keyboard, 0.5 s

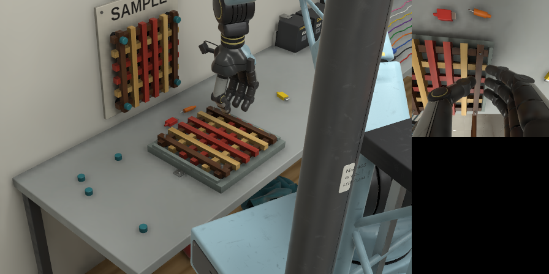R 87 752 1281, 3 100 4, 64 -5 77, 17, tips 0 -21 176, 30 19 178, 0 19 178, -30 19 178. Camera 1676, 1 56 83, 100 -2 0

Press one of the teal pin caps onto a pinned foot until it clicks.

> r1 z44 thumb 0 -29 8 index 0 42 7 middle 0 31 7 ring 0 41 7
